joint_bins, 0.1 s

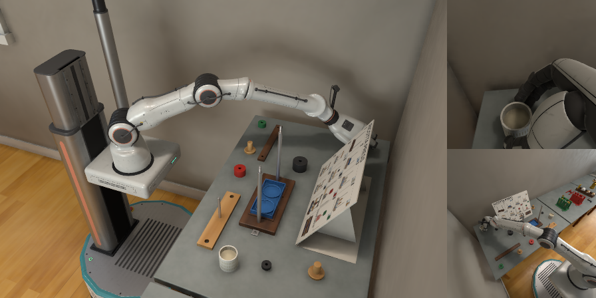R joints -26 61 47 -23 26 64, 903 432 53, 21 56 -80, 94 -35 0, 64, tips 21 25 176, 34 109 178, 9 110 178, -14 57 93, -30 55 84. Torso joints 417. Base. Camera 914 -966 1055, -32 71 -62, 92 38 -4

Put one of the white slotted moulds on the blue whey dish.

128 128 128 128 128 128 118 128 126 128 128 129 128 128 128 128 128 128 128 128 128 128 128 128 128 128
